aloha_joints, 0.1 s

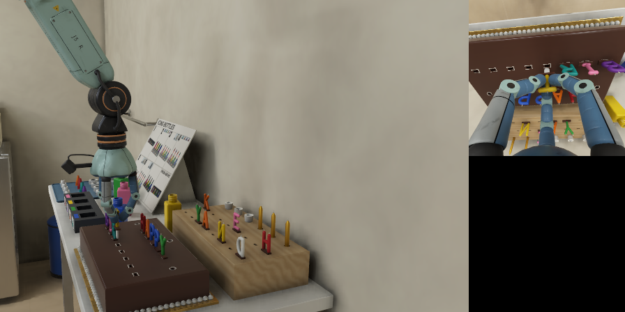R joints -5 11 133 -2 29 -49, 345 29 135, 3 -1 -100, 57 82 1, 6, tips 0 -11 147, 10 6 146, -9 5 147. Torso joints 315. Base. Camera 175 -924 433, 42 89 -17, 91 -42 2
[-0.088, 0.195, 2.327, -0.031, 0.510, -0.856, 0.04, 0.000, -0.011, 0.147, 0.010, 0.006, 0.146, -0.009, 0.005, 0.147, 0.315, 0.000, 0.000, 0.000]

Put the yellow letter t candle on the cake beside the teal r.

[-0.084, 0.192, 2.337, -0.021, 0.492, -0.868, 0.00, 0.000, -0.007, 0.144, 0.006, 0.003, 0.144, -0.003, 0.001, 0.144, 0.315, 0.000, 0.000, 0.000]
